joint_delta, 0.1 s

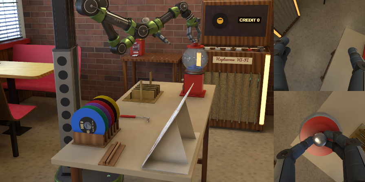R joints -29 59 60 -15 -77 169, 762 67 388, 17 -30 -94, -87 -50 0, 19, tips 0 -19 145, 12 18 147, -12 16 146. L joints 44 21 104 62 -103 64, 599 503 312, 74 10 -67, 14 -99 0, 126, tips 0 74 145, 12 -72 147, -12 -72 147. Torso joints 688. Base. Camera 420 -2177 690, -3 96 -28, 100 2 -2

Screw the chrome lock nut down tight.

R522467569630487333501t500498500i500502500m500502500 Lt500500500i500500500m500500500 B500500500
